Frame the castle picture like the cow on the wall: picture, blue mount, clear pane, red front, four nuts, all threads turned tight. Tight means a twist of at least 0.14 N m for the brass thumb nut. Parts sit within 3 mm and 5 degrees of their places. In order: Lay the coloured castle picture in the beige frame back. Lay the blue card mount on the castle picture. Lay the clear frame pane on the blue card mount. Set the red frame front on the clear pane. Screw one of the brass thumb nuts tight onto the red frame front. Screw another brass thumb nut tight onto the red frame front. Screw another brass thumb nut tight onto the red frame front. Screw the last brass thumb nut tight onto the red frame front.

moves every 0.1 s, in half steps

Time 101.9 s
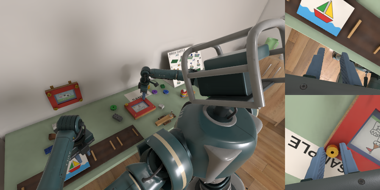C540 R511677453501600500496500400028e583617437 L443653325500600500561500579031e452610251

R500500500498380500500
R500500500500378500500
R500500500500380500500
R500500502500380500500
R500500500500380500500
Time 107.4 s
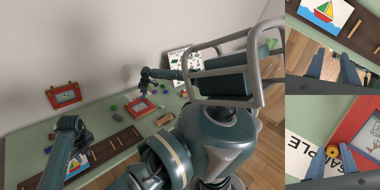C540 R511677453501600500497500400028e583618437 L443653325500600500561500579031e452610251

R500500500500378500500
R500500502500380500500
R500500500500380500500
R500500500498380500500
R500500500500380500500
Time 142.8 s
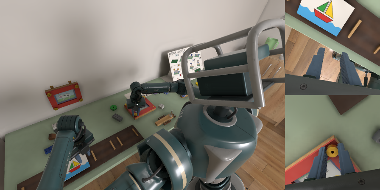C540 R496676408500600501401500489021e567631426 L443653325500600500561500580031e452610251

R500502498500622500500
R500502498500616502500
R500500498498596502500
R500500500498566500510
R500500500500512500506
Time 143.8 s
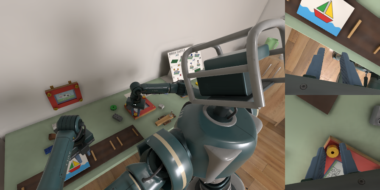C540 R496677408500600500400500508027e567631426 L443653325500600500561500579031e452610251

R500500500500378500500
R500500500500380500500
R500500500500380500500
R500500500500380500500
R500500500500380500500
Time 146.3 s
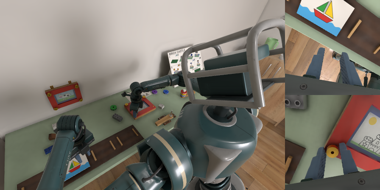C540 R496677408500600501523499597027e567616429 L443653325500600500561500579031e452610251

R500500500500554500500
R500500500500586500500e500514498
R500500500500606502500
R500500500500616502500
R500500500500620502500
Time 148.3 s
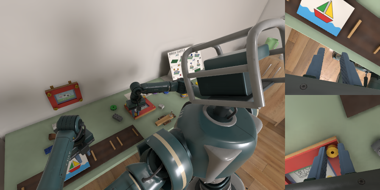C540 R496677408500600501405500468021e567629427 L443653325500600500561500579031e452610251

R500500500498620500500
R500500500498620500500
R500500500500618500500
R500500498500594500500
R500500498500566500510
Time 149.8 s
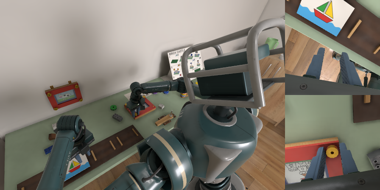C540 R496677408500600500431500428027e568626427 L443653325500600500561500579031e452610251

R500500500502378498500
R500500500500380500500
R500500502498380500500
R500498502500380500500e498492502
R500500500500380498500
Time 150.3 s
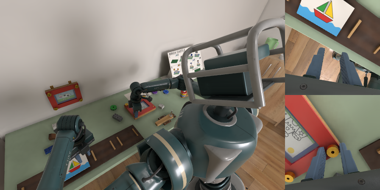C540 R496677408500600501535501406027e567622428 L443653325500600500561500579031e452610251

R500500498500378498500
R500500500500378500500
R500500500500382500500
R500500500500380500500
R500498500500380498500
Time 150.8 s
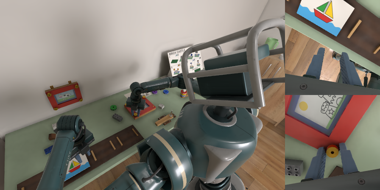C540 R496677408500600500598500479027e567619429 L443653325500600500561500579031e452610251

R500500500500380498500
R500500500500380500500
R500500500500380500500
R500500500500382498500
R500500500500404498500
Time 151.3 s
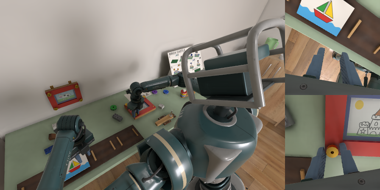C540 R496677408500600500554500584027e567617429 L443653325500600500561500579031e452610251

R500500500500430500500
R500500500500462500500
hold
hold
hold
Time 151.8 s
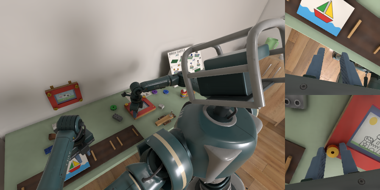C540 R496677408500600500523500597027e567616429 L443653325500600500561500579031e452610251

R500500500500524500482
R500500500500550502500
R500500500500576502500
R500500500500596500500
R500500500500608500500
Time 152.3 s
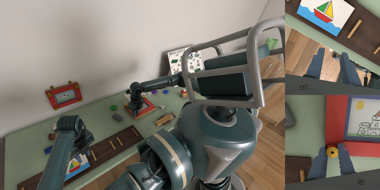C540 R496677408500600501561500579021e567617429 L443653325500600500561500579031e452610251

R500500500500610502500
R500500500500610502500e500516498
R500500500500610502500
R500500500500610502500
R500500500500610502500
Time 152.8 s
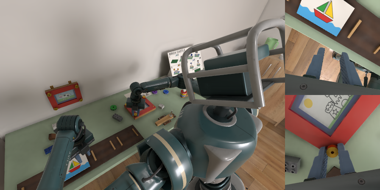C540 R496677408500600501598500479021e567620429 L443653325500600500561500579031e452610251

R500500500500610502500
R500500500500610502500
R500500500500610502500
R500500500500610502500
R500500500500608502500
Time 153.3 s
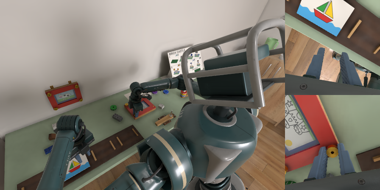C540 R496677408500600501543500410021e567622428 L443653325500600500561500579031e452610251

R500500500500610502500
R500500500500610500500
R500500500500606500500
R500500500500586500500e498518494
R500500500500562500500
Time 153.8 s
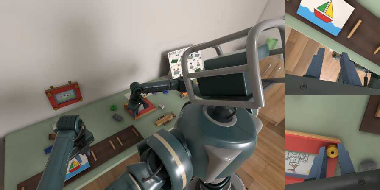C540 R496677408500600500443501418021e567626428 L443653325500600500561500579031e452610251

R500500500500540500500
R500500500500524500500
R500500500500516502500
R500502500500516502500
R500502500500516500500
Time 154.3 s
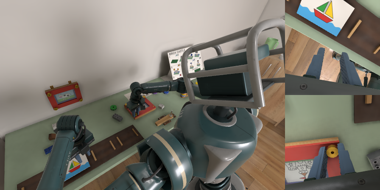C540 R496677408500600500424500435021e568627427 L443653325500600500561500579031e452610251

R500502500500518500500
R500502500500528500500
R500504500500540500500
R500504500500546500500
R500504500500546500500
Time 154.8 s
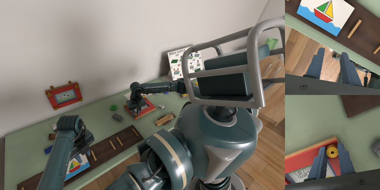C540 R496677408500600501408500461021e567629427 L443653325500600500561500579031e452610251

R500504500500546500500
R500504500500548500500
R500504500500546500500
R500504500500546502500
R500504500500548502500
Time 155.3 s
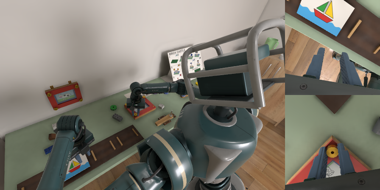C540 R496677408500600501400500503021e567630426 L443653325500600500561500579031e452610251

R500504500500546500500
R500504500500546500500
R500504500498548500500
R500504500498548500500
R500504500500544500500
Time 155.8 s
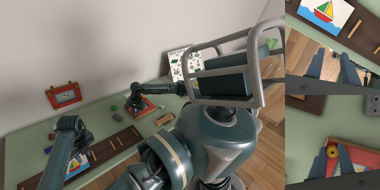C540 R496677408500600500411500545021e567632425 L443653325500600500561500579031e452610251

R500500500500498500500
hold
hold
hold
hold
R500504500500506500500
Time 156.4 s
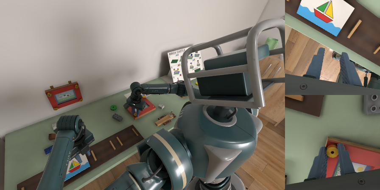C540 R496677408500600500410500544021e568632425 L443653325500600500561500579031e452610251

R500506500500512500500
R500508500500520500500
R500508500500524500500
R500508500500518500500
hold
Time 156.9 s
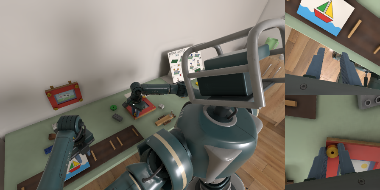C540 R496677408500600500418499557021e568633425 L443653325500600500561500579031e452610251

hold
R500508500500506500500
R500508500500510500500
R500508500500514500500
R500508500500518500500
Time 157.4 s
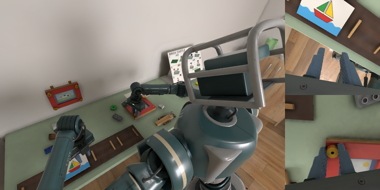C540 R496677408499600500422499563021e568634425 L443653325500600500561500579031e452610251

hold
R500508500500506500500
hold
hold
R500510500500506500500
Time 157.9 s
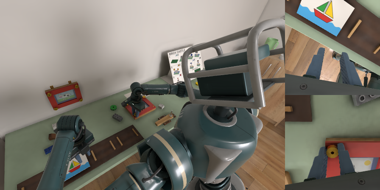C540 R496677408499600500425499566021e568634425 L443653325500600500561500579031e452610251

R500512500500514500500
R500512500500520500500
R500512500498524500500
R498512498500518500500
R498512498
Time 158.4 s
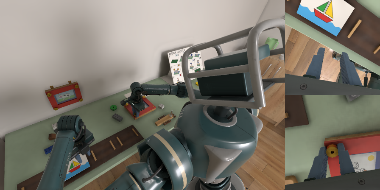C540 R496677408500600500436500577021e567635424 L443652325500600500561500579031e452610251

hold
hold
R498514498500504500500
R498514498500508500500
R498514498500514502500
R498514498500516502500
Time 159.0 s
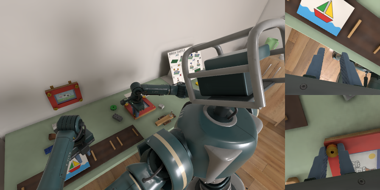C540 R496677408500600500441500581021e567635424 L443652325500600500561500579031e452610251

R498514498500512500500
hold
hold
R498506498500502500511
R498500498
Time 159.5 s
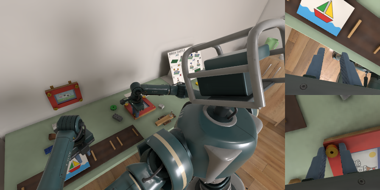C540 R496677408500600500444500583031e567635424 L443653325500600500561500579031e452610251

R500498498
hold
hold
hold
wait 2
R500486500
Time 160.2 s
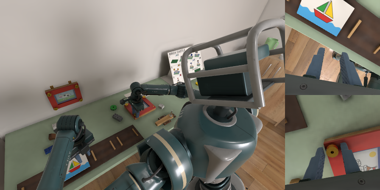C540 R496677408500600500444500583032e567635424 L443653325500600500561500579031e452610251

R504466500500498500500
R518440506500490500500
R540426516500480500500e530450536
R572436531500466500500e565424559
R598460541498454500500e599430563
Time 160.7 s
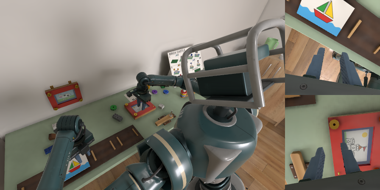C540 R507662413500600501429499571032e574624432 L443653325500600500561500579031e452610251

R614480547498446500500e619448553
R618494547498444498500e624466537
R620500547500444498500e626480523
R618502547500444498500e628490511
R620504547498444498500
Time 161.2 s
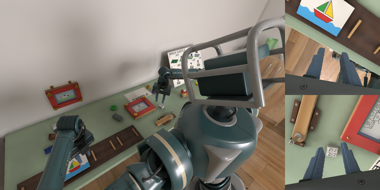C540 R538660425500600500403499526032e607616441 L443653325500600500561500579031e452610251

R618502547498444498500
R618502547500444500500
R618500549500444500503
R618500549500444498500
R616500547500444498500
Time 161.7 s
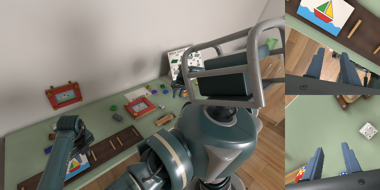C540 R570660438500600500403500475035e641613433 L443653325500600500561500579031e452610251

R616502547500442500500
R618502547500442500500
R616506547500444500500
R610516545500446500500
R592534539502454500500
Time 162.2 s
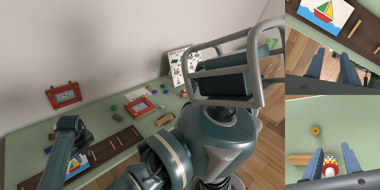C540 R601662450500600499427500431035e665608416 L443653325500600500561500579031e452610251

R568548529502466498500
R536546514500482498500
R514538506
R502520502500498500500
hold
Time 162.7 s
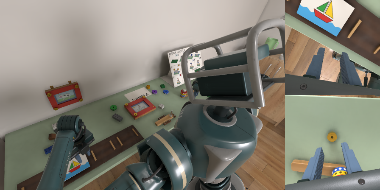C540 R607671453501600499436500423035e668607412 L443653325500600500561500579031e452610251

hold
R502514496500508500500
R506530492502516500500
R510542490502520500500
R508542492500518500500
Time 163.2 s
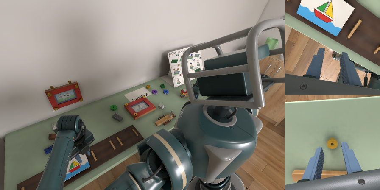C540 R609678452501600500428501431035e669607411 L443653325500600500561500579031e452610251

R504538494500510500500
R500528498500504500500
R500514500
hold
hold
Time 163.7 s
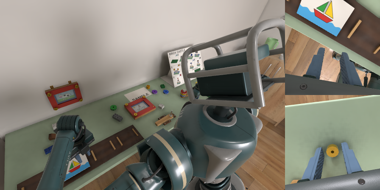C540 R609683451501600500426501433035e669608411 L443653325500600500561500579031e452610251

R500500500500500500484
hold
hold
hold
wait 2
R500486500
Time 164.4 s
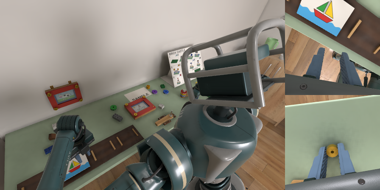C540 R609683451501600500426501433021e669608411 L443653325500600500561500579031e452610251

R498466498500498500500
R492436498500488500500
R478416496500474500500
R456416490500448500500
R434430483500420500500
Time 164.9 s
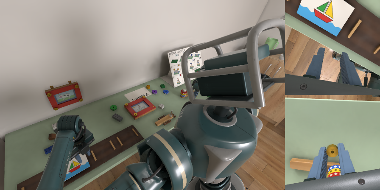C540 R606668450501600500436501423021e668607412 L443653325500600500561500579031e452610251

R424456481500408500500
R420478481500404500500e451510552 Le498500500
R422494481500406500500
R424498483500406500500
R424502481500406500500
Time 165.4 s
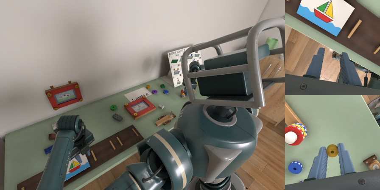C540 R583660445500600500525500403021e655611425 L443653325500600500561500579031e452610251

R422500483500406500500
R422500481500406500500
R420500481500404500500e430508537
R420500481500404500500e428504533
R422498483500406500500e426502529
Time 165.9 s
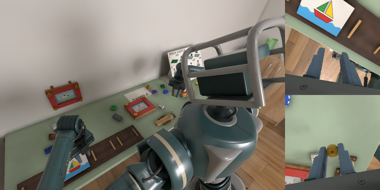C540 R562660440501600500591500459021e636614436 L443653325500600500561500580031e452610251

R422498483500404502500
R424500481500404500500
R422500481502404500500
R422502481502406500500
R422506481500404500500
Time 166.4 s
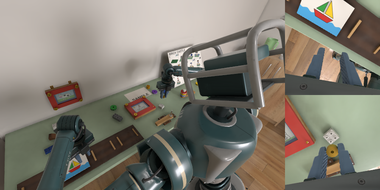C540 R541660435500600501589499545021e614615441 L443653325500600500561500579031e452610251

R424512481500406500500
R428528483500412502500
R438542487500424502500
R464544492500454500500
R486534498500482500500
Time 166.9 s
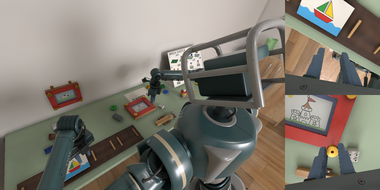C540 R524668431500600500539500592021e598618440 L443653325500600500561500579031e452610251

R498520500
hold
hold
hold
R508506496500500502500
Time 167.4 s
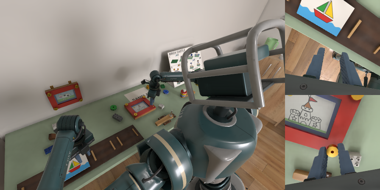C540 R524671431500600500537500593021e598619440 L443653325500600500561500579031e452610251

R514514492
R514518492
R510518494
R506512498
hold
